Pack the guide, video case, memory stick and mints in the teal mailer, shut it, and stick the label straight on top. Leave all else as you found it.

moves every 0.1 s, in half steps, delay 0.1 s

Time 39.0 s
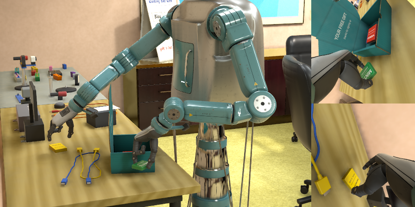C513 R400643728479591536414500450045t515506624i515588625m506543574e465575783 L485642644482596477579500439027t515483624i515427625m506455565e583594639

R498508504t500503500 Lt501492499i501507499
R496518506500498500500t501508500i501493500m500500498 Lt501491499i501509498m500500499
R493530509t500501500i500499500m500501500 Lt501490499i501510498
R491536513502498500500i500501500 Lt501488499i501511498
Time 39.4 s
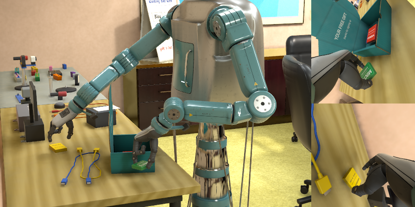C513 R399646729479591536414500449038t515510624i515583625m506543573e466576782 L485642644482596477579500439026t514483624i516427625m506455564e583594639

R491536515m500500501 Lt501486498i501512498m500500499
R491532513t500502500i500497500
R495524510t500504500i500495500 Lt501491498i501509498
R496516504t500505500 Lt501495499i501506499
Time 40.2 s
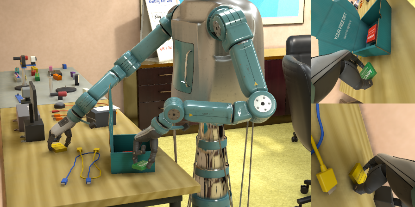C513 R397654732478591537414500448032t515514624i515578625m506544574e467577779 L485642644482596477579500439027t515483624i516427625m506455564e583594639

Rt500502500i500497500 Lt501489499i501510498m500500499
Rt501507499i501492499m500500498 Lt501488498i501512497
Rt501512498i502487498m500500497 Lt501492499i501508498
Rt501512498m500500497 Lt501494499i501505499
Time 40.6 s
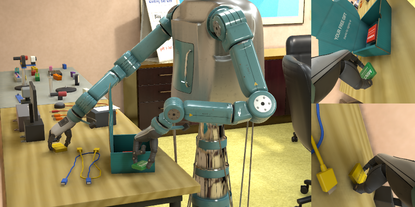C513 R397654732478591537414500448029t515516624i515576625m506543573e467577779 L485642644482596477579500439026t515482624i515427625m506455563e583594639

Rt501514498i502485497m500500497 Li501506499m500500501
Rm500500497 Lt501492499i501508499
R500500500m500500497 Lt501490499i501510499
R500492500m500500497 Lt501488498i501511498m500500499
R502482502 Lt501487498i501513498
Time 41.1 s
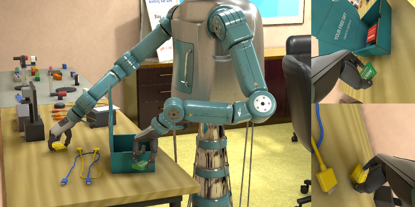C513 R397654732478591537414500448028t515516624i515575625m506544568e467577780 L485642644482596477579500439026t515482624i516427625m506455564e583594639

R509468509500498500500i501486498m500500497e487488539 Lt501489499i501511498
R521460519500494500500 Lt500493499i500507499
R538456534500482500500m500500497 Lt500494499i500506499m500500501
R555454546500470500500 L500500500
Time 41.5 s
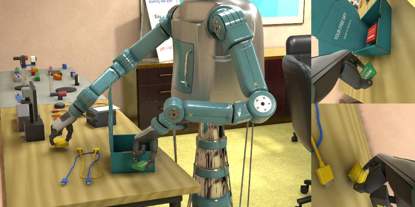C513 R400647735477590536416500445028t515516624i515576625m506544565e465575793 L485642644482596477579500439026t515482624i515427625m506455563e583594639

R568458560500464500500 Li501506499
R576462565500462498500m500501499 Lm500500501
R580464563500462498500e524456617
R582466557500462500500e527452602 Lt500492499i501507499
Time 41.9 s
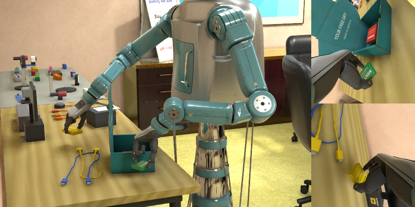C513 R415638747468590528434500425029t515516624i515576625m506544563e470568820 L485642644482596477579500439027t515483624i515427625m506455564e583594639

R585472538500464500500e530458582 Lt500491499i501509498
R589480518500466498500 Lt501490499i501510498m500500499
R594486494500466498500 Lt501488499i501511498
R599492477500468498500 Lt501486498i501512498
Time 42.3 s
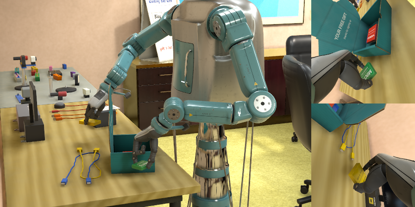C513 R433632754462590519455500410029t515516624i515575625m506545563e476562833 L485642644482596477579500439026t515483624i515427625m506455564e583594639

R600494469500470500500 Lm500500499
R602494467500470500500 Lt501491499i501509499
R600494465500468500500 Lt501494499i501506499
R596496462500468498500 Lm500500501
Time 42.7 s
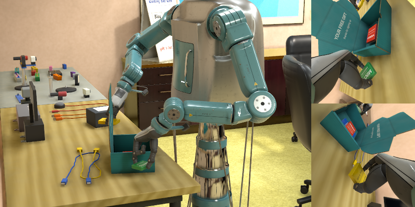C513 R455631746458590509477500403029t515516624i515575625m506545563e478565834 L485642644482596477579500439026t515482624i515427626m506455563e583594639

R583496452500472498500e492524472 Lt500494499
R566496439500476500500e481530453 Lm500500502
R543496421500484500500 Lt500493499
R524498408500490498500 Lt500492499i500508499m501500500
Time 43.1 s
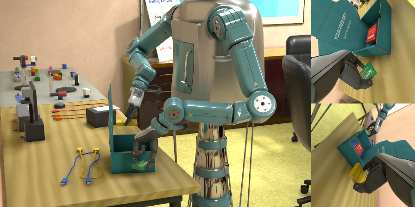C513 R470630737457590502496500400029t515516624i515575625m506545563e477569829 L485642644482596477579500439027t515483624i515427625m506455564e583594639

R511498399500494498500 Lt501490499i501509499m500500499
R505498393500496500500 Lt501489498i501511498m500500498
R505498391500494500500e481524393 Lt500493499i501506499
R505498395500494500500e485514397 Lt500494500m500500501
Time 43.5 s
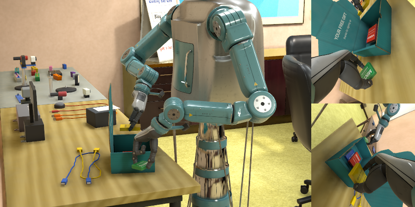C513 R473630715458591500501500400029t515516624i515575625m506545563e472578809 L485642644482596476579500439026t515482624i515427626m507455564e583594639

R504498406498496500500e492510408
R503498420498496500500 Lt500494499
R502498442
R502498464
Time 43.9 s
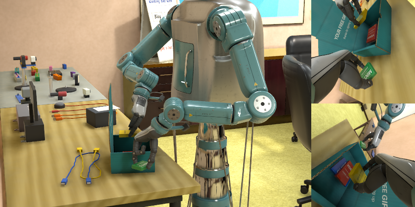C513 R474630693458591498505500400029t515516624i515576625m506545563e470581786 L485642644482596477579500439027t515483625i515427625m506455565e583594639

R501498484500498500500
Lt501493499
R500500500 Lt501491499i501508498
R500502500498500500500 Lt501490499i501509498m500500499
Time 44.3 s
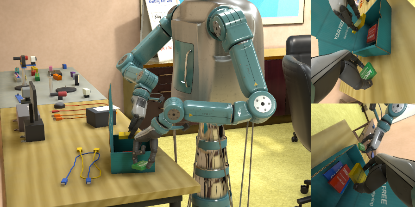C513 R474629690458591498506500400029t515516624i515575625m506545563e470581784 L485642644482596477579500439027t515483624i515427625m506455565e583594639

Lt501489499i501510498
Lt501487498i501512498m500500498
Lt501486498i501513498
hold
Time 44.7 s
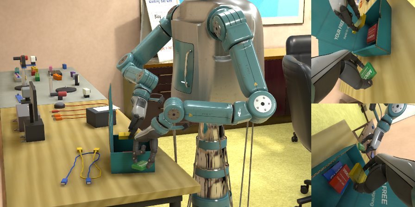C513 R474630690458591497506499400029t515516624i515575625m506545563e470581784 L485642644482596477579500439026t515482624i515427625m507455563e583594639

R500504502 Lt501489498i501511498
R502512502 Lt501493499i501507499
R502526500502502500500 Lt501494499i501506499m500500501
R504542500
